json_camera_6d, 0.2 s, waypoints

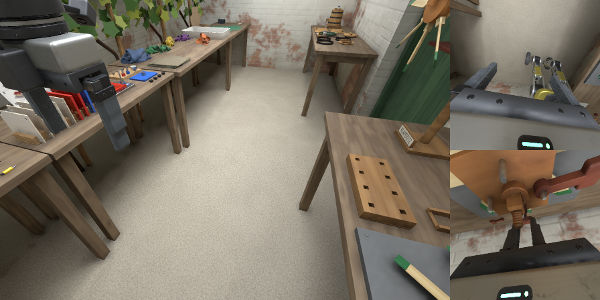R 558 282 258, 60 71 36, 27 -61 75, 22. L -197 -26 285, 0 77 63, 94 21 -26, 110. Base. Camera 536, 0 -77 -63
{"right": {"position": [0.558, 0.282, 0.258], "rotation": [-0.754, 0.352, 0.554, 0.267, -0.607, 0.748], "gripper": 0.022}, "left": {"position": [-0.197, -0.026, 0.285], "rotation": [0.338, -0.596, 0.728, 0.941, 0.214, -0.262], "gripper": 0.110}, "base": [0.000, 0.000, 0.000]}

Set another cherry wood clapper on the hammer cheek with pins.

{"right": {"position": [0.558, 0.266, 0.251], "rotation": [-0.754, 0.352, 0.554, 0.267, -0.607, 0.749], "gripper": 0.022}, "left": {"position": [-0.197, -0.026, 0.285], "rotation": [0.338, -0.596, 0.728, 0.941, 0.214, -0.261], "gripper": 0.110}, "base": [0.000, 0.000, 0.000]}
